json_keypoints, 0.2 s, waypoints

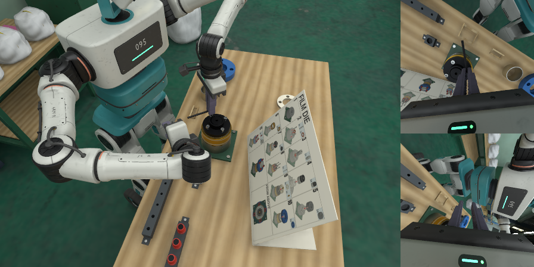R 368 -151 233, -75 43 -50, -44 25 86, 26. L 393 46 163, 0 0 -100, -85 53 0, 5. Base. Camera 734 -472 824, -37 49 -79, 82 58 -3
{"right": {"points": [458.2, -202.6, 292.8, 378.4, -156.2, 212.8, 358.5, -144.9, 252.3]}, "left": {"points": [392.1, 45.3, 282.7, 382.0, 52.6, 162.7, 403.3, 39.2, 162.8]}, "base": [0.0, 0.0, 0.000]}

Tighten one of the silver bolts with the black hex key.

{"right": {"points": [458.6, -202.7, 292.6, 378.8, -156.3, 212.7, 358.8, -145.0, 252.2]}, "left": {"points": [392.1, 45.7, 281.7, 387.9, 54.7, 161.7, 398.0, 37.1, 161.8]}, "base": [0.0, 0.1, 0.000]}
